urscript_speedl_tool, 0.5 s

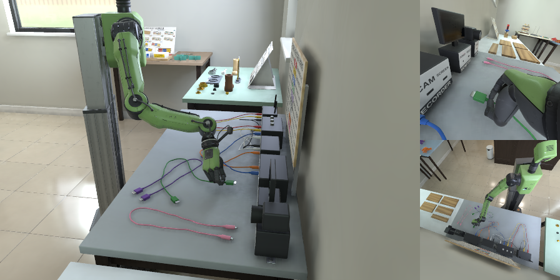R 47 638 1039, 37 92 -13, -27 -3 -96, 0, tips 18 39 106, 19 55 108, 7 45 62, -11 43 55. Base. Camera 663, 0 41 91, 100 0 0

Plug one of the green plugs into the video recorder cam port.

speedl(in_tool([0.059, -0.021, -0.016, 0.02, -0.13, -0.03]), a=5)
rq_move(255)
set_thumb([0.000, 0.000, 0.000])
set_index([0.000, 0.000, 0.000])
set_middle([0.000, 0.000, 0.000])
set_ring([0.000, 0.000, 0.000])
set_base([0.000, 0.000, 0.000])
